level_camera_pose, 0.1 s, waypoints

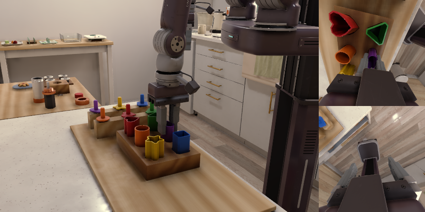R 103 156 1191, 0 100 0, -2 0 100, 94. L 24 314 739, -1 100 0, 90 0 44, 24. Base. Camera 397, 0 32 95, 100 -1 0
R526539548500600500498500600094 L506578435499600500590500544024 B500500500

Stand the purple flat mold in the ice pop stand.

L506578435500600500590500544017
